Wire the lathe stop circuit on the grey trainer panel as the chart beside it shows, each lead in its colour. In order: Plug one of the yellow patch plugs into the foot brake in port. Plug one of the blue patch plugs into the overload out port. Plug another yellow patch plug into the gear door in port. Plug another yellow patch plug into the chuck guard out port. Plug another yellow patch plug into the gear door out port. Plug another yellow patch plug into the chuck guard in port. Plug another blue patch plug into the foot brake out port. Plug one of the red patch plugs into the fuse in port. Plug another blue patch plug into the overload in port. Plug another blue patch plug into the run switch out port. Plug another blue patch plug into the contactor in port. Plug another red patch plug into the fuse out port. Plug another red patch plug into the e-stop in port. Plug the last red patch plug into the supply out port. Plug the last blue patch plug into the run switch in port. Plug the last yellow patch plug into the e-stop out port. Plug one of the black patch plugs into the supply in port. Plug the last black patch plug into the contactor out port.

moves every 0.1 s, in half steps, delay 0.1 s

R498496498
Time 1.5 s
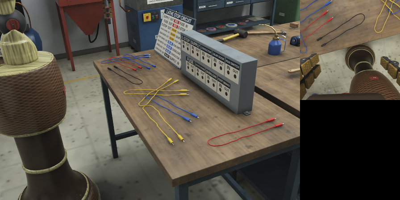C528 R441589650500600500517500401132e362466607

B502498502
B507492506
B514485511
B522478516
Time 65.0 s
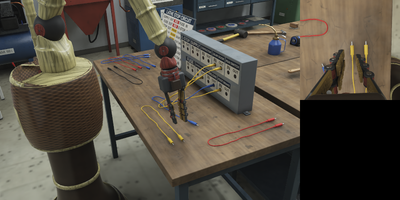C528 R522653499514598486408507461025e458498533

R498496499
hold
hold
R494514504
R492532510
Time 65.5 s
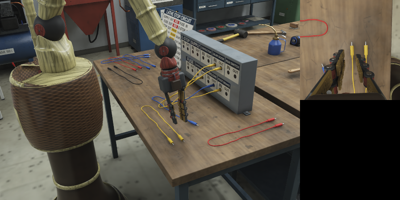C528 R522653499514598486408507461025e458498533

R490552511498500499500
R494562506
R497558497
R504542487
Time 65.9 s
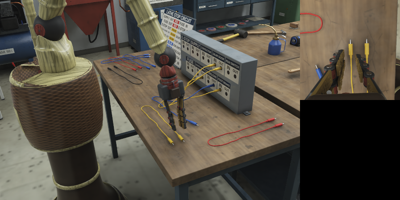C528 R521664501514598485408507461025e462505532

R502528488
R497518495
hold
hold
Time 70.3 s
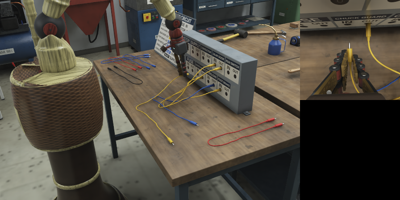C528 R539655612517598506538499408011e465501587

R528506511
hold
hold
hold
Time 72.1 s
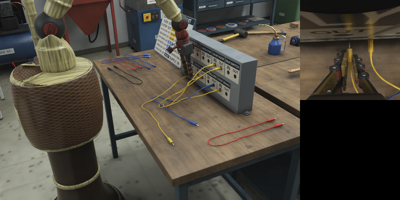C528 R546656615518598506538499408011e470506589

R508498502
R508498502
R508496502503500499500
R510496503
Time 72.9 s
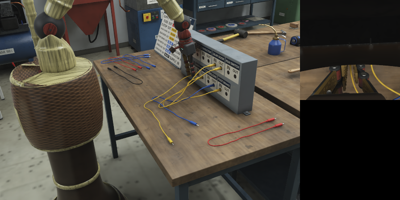C528 R549657616518598507538500408011e472508589

R515492507501500496500
R518492508
R522492509502498494500
R522492509
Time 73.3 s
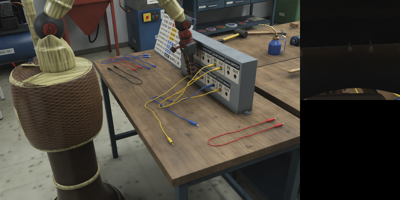C528 R550657616517598507538500407011e472509590

hold
R509494505
R503494503501500496500
R500494500501500498500
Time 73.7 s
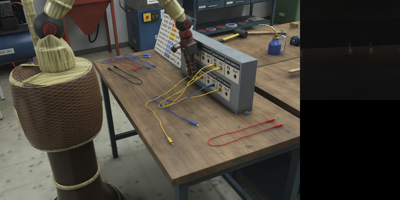C528 R550657616518598507538499408011e473509590

R496494499
hold
Re516500503
hold
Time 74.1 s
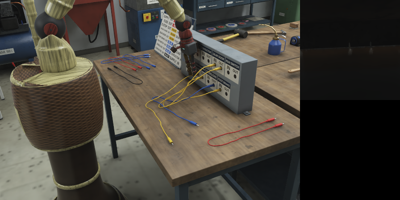C528 R550657616518598507538499408011e472508590

hold
hold
R498496499502500501515
hold
hold
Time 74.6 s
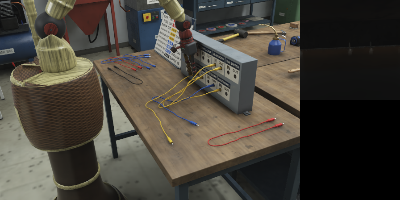C528 R550657616518598507538500408011e473508590

hold
hold
hold
hold
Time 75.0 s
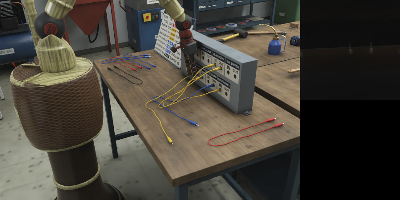C528 R550656617518598507538500408023e473508590

hold
hold
hold
R485474493
R468452488
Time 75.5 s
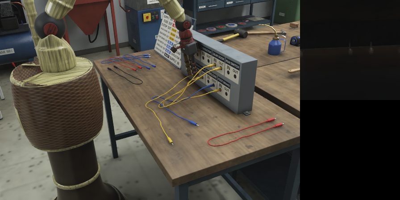C528 R550656616518598507538500408026e473508590

R437446486
R409460496
R415480542499504502500
R437496591499506502500
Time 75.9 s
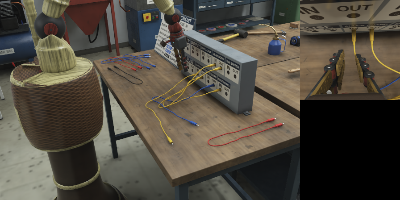C528 R535647616519598508538500407026e462497588

R450506616501506503500
R450506621501506503500
R448502615502508501500
R446498613504508501500
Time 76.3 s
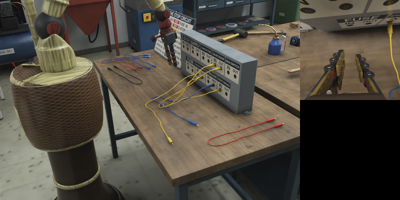C528 R524648641518598506533500406026e456497600

R447500611504506501500
R448502614504506501500
R448504614504506501500
R450500614504506501500
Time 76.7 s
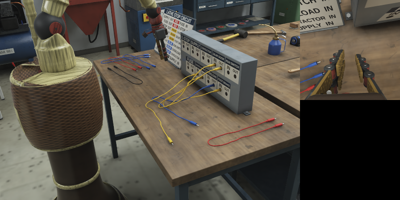C528 R513649666518598507527501404026e450500614

R450500614504506501500
R450500614504506501500
R449502612504506501500
R449502612504506501500
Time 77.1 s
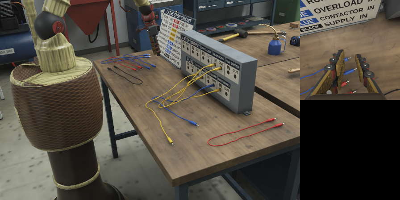C528 R503650692518598507523502403026e444506628

R449500612504506501500
R449500612504506501500
R449500612506506500500
R449502612504506499500
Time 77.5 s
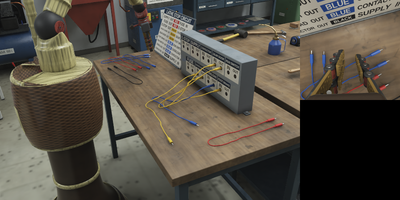C528 R492651717518598507517504402026e438514641

R451500610504506501500
R453500605504506501500
R462500584504506499500
R471498558504504499500
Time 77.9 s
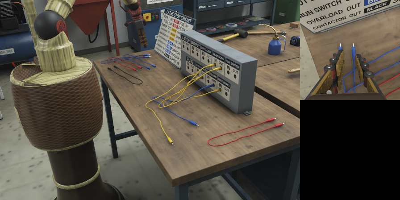C528 R482652742518598507513505401026e433526653

R485496527
R496494505
hold
hold
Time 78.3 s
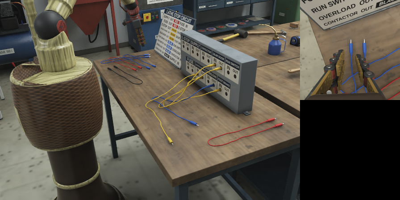C528 R479653748518598508511506401026e430531657

R495514496
R492534498500502500500
R494554498500504500500
R500562500
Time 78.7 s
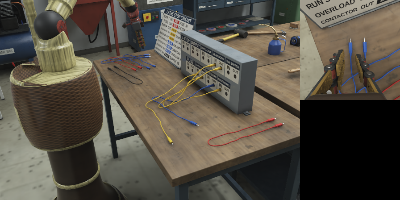C528 R478658748518598508510506401026e430534658

R509556499502502501500
R517540499
R515524499
R506516496
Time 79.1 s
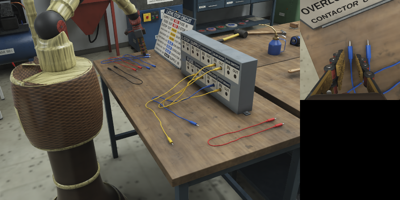C528 R481670748518598508509507401026e432543660

R501504498
R499500497
hold
hold
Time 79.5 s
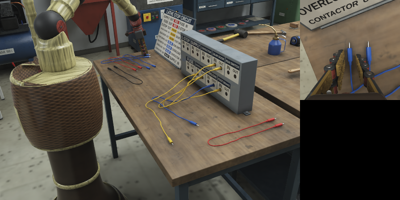C528 R482671748518598508509507401026e433546661

R499500497500500500474
R499502497
hold
hold
hold
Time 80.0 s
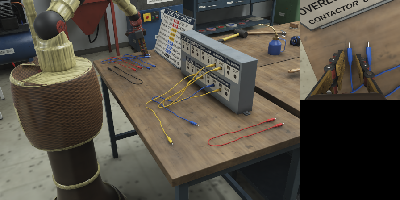C528 R482671748518598508509506401026e433546661

hold
hold
hold
hold
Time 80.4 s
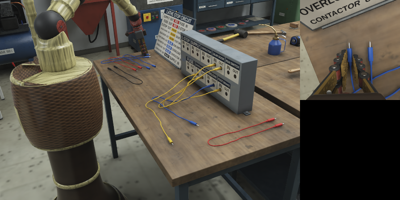C528 R482671749518598509509507401011e433546661

hold
hold
hold
hold
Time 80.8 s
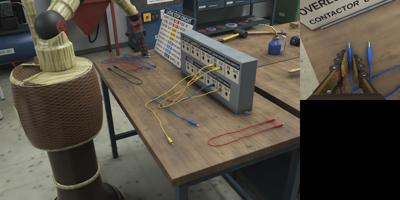C528 R482671749518598509509507401011e433546661

hold
R498474493
R499446491
R503410484
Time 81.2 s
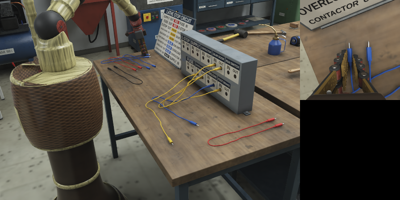C528 R481671748518598508509507401011e433545660

R510400463500498500500
R525420430500496500500
R535452400497496501500
R543470388497496501500
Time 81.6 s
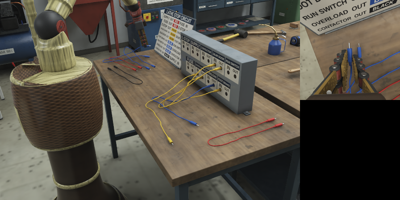C528 R484653740519598510511508401011e433527653

R543472386498496499500
R542474385496494499500
R540474385
R542474385496496501500
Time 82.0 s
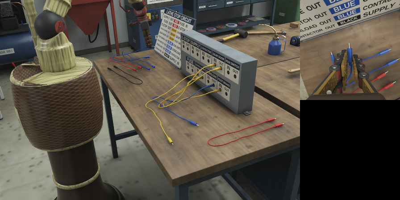C528 R493647716518598510514507401011e438512639

R542474385497494501500
R542476385498494499500
R542476385498496499500
R542474385496496499500
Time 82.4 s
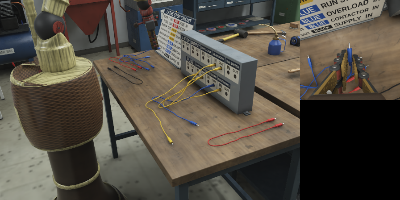C528 R502642691518598510518506402011e442501625

R542474385496496499500
R542474385496496499500
R542476385498496499500
R542476385498496499500
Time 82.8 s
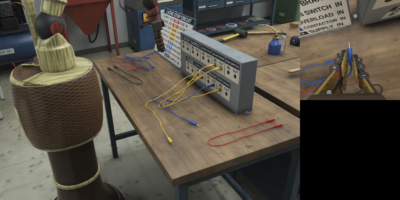C528 R512638666518598509521505402011e444494611

R542474385496496499500
R542474385496494499500
R541474387
R543474386498496499500
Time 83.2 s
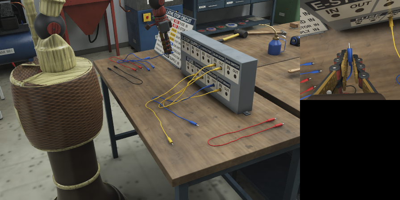C528 R520633641518598509525504403011e446488597

R543474386496494499500
R543474386
R542476385497496501500
R542484383498494499500
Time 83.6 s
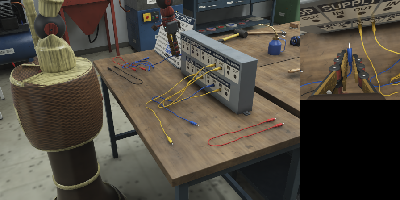C528 R530628617518598509529503404011e448485584

R542492383496496499500
R542504385496496499500
R541516387496496499500
R540532389498496499500
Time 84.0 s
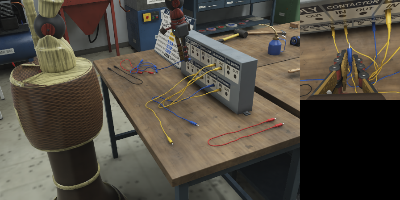C528 R539627592517598509532503405011e452485573

R539542393499496497500
R537554399497496497500
R533562404496496499500
R533566406496496499500
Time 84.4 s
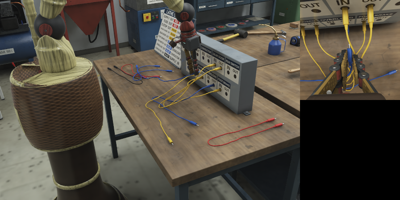C528 R548636568517598509536502407011e462493562

R537568413497496497500
R557564443
R573556477
R570538504
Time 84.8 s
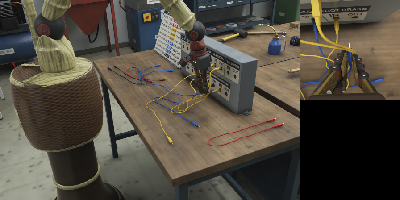C528 R557651551517598509539502408011e474506553

R553524517
R529510514499500497500
hold
hold
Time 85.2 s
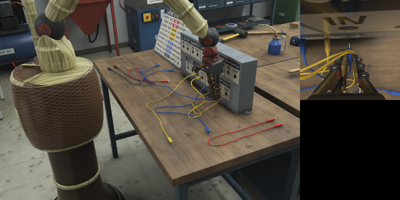C528 R569657552517598508539501408011e481516554

hold
hold
hold
R501496509
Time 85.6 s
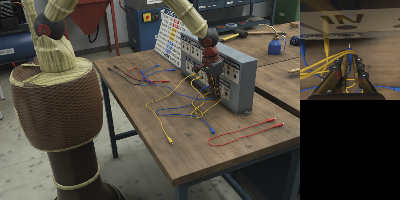C528 R569657552518598508539501408011e481516554

R505494512499500502500
R509494511
R510496509
R508496509
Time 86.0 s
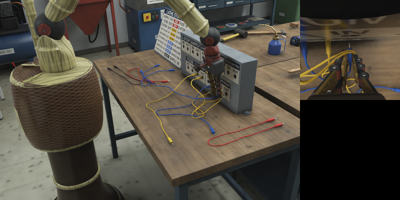C528 R571657553517598508539501408011e482517555

R508498507
R508498507
R510498508
R508498509
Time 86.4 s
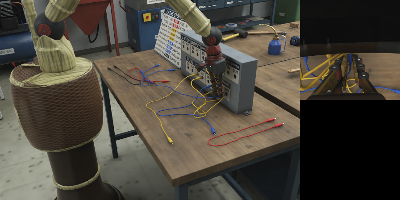C528 R572657554516598508539501408011e483518555

hold
hold
R511498510501500498500
R517496512
